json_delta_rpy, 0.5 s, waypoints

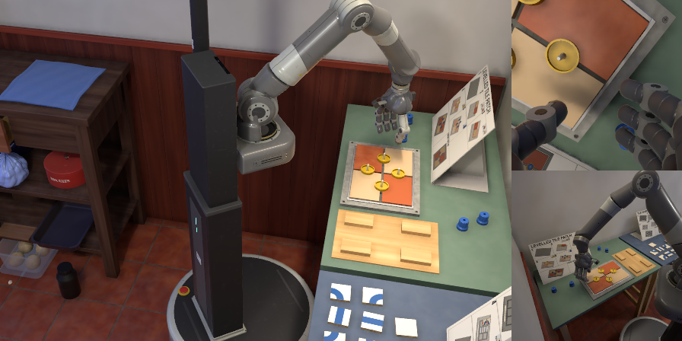R 593 2 99, 0 -1 -100, 7 100 -1, 55, tips 0 -45 176, 30 33 178, 0 33 178, -30 34 178. Base. Camera -595 -1475 1390, 31 71 -63, 92 -40 1

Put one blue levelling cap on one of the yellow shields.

{"arm": {"position": {"x": 90.7, "y": 49.1, "z": -14.6}, "rotation": {"roll": 0.2, "pitch": 0.2, "yaw": 17.9}, "grip": 0.29, "thumb": {"thumb_x": 0.0, "thumb_y": 10.5, "thumb_z": -0.6}, "index": {"index_x": 0.0, "index_y": -0.8, "index_z": -0.1}, "middle": {"middle_x": 0.0, "middle_y": -1.5, "middle_z": -0.1}, "ring": {"ring_x": 0.0, "ring_y": -2.0, "ring_z": -0.1}}, "base": {"forward": 0.2, "left": 0.0, "turn_left": 0.0}}
